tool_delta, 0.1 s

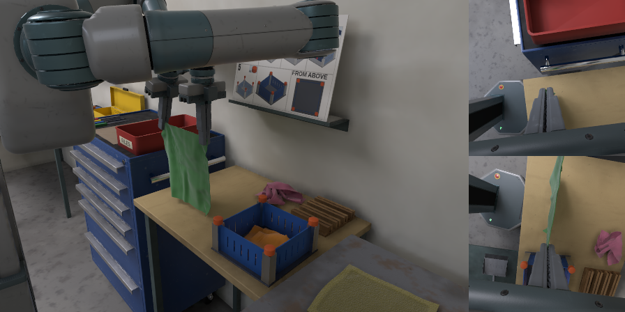R -85 309 941, 0 100 0, 75 0 67, 2. L -238 313 1113, -19 96 22, 74 0 67, 2. Base. Camera 1428, 0 36 93, 100 -1 0

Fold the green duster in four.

R530495508500500500498 L526495516500500500498 B500500500
